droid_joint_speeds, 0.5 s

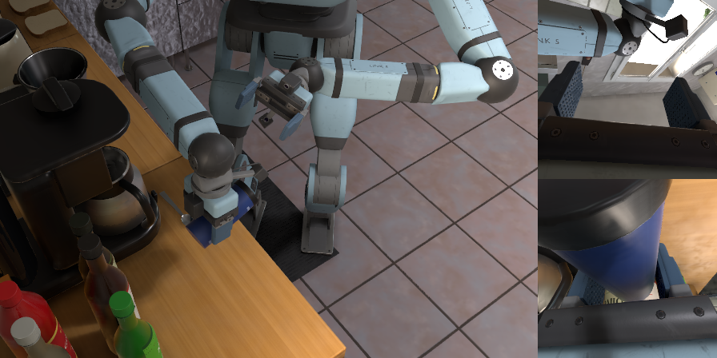R joints 82 1 -87 44 -104 84 -98, 791 -29 154, 11 -6 -99, 63 78 2, 55. L joints 60 33 -80 116 -34 -59 106, 609 42 277, 92 -35 15, 38 88 -28, 94. Torso joints 404. Camera 1431 190 1055, -65 -11 -76, -17 99 0

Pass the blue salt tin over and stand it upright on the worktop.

[0.16, 0.06, 0.16, 0.12, 0.42, 0.67, -0.21, 0.52, -0.06, -0.12, 0.01, -0.10, -0.32, -0.04, 0.07, 0.00, 0.000]
